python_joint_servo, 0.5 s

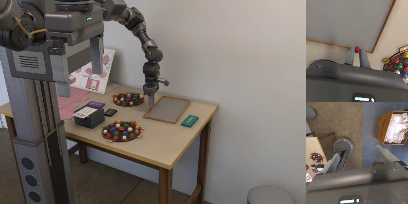R joints -13 137 16 107 -71 43 127, 413 -479 591, 0 0 -100, 0 -100 0, 110. L joints 0 77 -51 104 -42 -24 -86, 231 526 60, 0 1 -100, -10 -99 -1, 16. Torso joints 913. Base. Camera 687 -928 779, -27 87 -42, 96 30 0
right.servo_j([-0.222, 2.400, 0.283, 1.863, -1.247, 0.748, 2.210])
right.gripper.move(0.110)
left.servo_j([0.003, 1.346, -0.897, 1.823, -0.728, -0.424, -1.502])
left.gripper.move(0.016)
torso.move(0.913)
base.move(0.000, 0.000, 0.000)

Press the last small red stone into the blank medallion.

right.servo_j([-0.222, 2.399, 0.283, 1.862, -1.247, 0.749, 2.210])
left.servo_j([-0.083, 1.238, -0.965, 2.094, -0.706, -0.767, -1.353])
left.gripper.move(0.000)
